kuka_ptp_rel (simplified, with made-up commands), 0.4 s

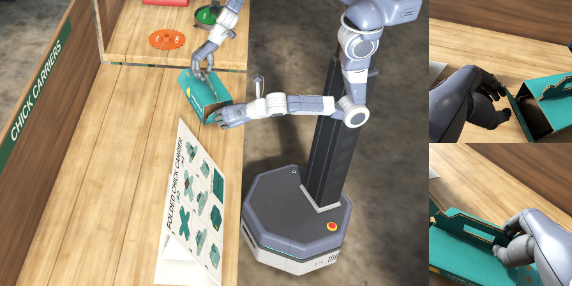R joints 81 74 -123 117 26 -31 76, 419 -196 973, 6 36 -93, 100 -1 6, 0, tips 15 41 123, 22 55 124, 5 55 123, -12 55 119, -27 62 109. L joints -16 -6 8 108 36 -58 15, 427 21 969, -2 -70 -71, -100 3 0, 21, tips 15 -29 124, 21 -65 125, 4 -65 125, -12 -65 121, -27 -67 109. Torso joints 699. Base. Camera 1032 1292 2199, -29 -65 -70, -92 38 3

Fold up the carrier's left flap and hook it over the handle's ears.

R: PTP_REL {A1 0.01, A2 -0.25, A3 -0.09, A4 -0.12, A5 -0.21, A6 -0.01, A7 -0.03}
R: SET_thumb({thumb_x -0.3, thumb_y 1.7, thumb_z -0.9})
R: SET_ring({ring_x 0.5, ring_y 0.9, ring_z -0.2})
L: PTP_REL {A1 -4.02, A2 2.87, A3 -5.50, A4 0.83, A5 -9.13, A6 1.50, A7 11.44}
